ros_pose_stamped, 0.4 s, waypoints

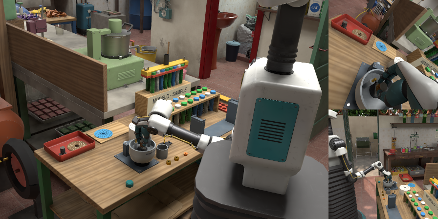R 444 -370 108, 2 -2 -100, 75 -66 3, 13, tips 14 33 124, 23 60 125, 5 61 124, -10 43 56, -22 41 51. Base. Camera 47 845 881, 22 -87 -43, -96 -28 6
pose: {position: {x: 0.4445, y: -0.3703, z: 0.1083}, orientation: {x: 0.911, y: 0.411, z: 0.005, w: 0.013}}
gripper: {position: 0.0127}
thumb: {thumb_x: 0.0143, thumb_y: 0.0331, thumb_z: 0.1235}
index: {index_x: 0.0234, index_y: 0.0603, index_z: 0.1245}
middle: {middle_x: 0.0053, middle_y: 0.0614, middle_z: 0.1235}
ring: {ring_x: -0.0101, ring_y: 0.0432, ring_z: 0.0559}
little: {little_x: -0.0216, little_y: 0.0414, little_z: 0.0513}
base: {forward: 0.0000, left: 0.0000, turn_left: 0.000}

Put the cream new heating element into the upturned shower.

pose: {position: {x: 0.4431, y: -0.3703, z: 0.1096}, orientation: {x: 0.912, y: 0.411, z: 0.000, w: 0.006}}
gripper: {position: 0.0006}
thumb: {thumb_x: 0.0183, thumb_y: 0.0593, thumb_z: 0.1135}
index: {index_x: 0.0214, index_y: 0.0484, index_z: 0.1206}
middle: {middle_x: 0.0053, middle_y: 0.0503, middle_z: 0.1190}
ring: {ring_x: -0.0104, ring_y: 0.0427, ring_z: 0.0560}
little: {little_x: -0.0212, little_y: 0.0414, little_z: 0.0514}
base: {forward: 0.0008, left: -0.0002, turn_left: 0.000}
